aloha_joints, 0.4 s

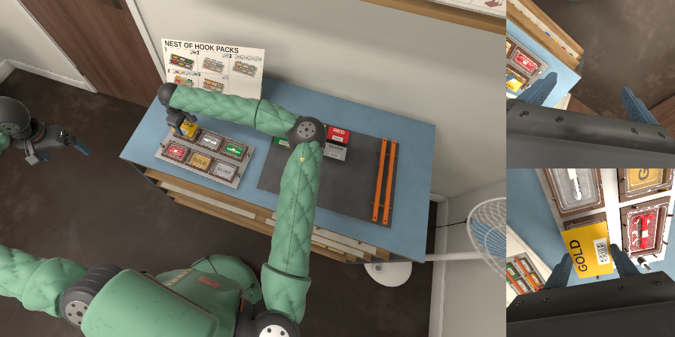R joints 103 6 -101 88 103 -81 3, 729 225 68, 0 0 -100, -98 22 0, 65. L joints 127 87 -90 130 116 -115 69, 445 470 291, 0 0 -100, -34 94 0, 110. Torso joints 465. Base. Camera 214 -148 1000, 37 5 -93, 17 -99 2
[2.212, 1.518, -1.573, 2.276, 2.032, -2.015, 1.207, 1.00, 1.798, 0.102, -1.757, 1.537, 1.799, -1.414, 0.045, 0.59, 0.465, 0.000, 0.000, 0.000]

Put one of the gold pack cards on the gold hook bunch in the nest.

[2.213, 1.517, -1.573, 2.275, 2.033, -2.016, 1.207, 1.00, 1.797, 0.100, -1.776, 1.545, 1.790, -1.395, 0.060, 0.57, 0.464, 0.000, 0.000, 0.000]
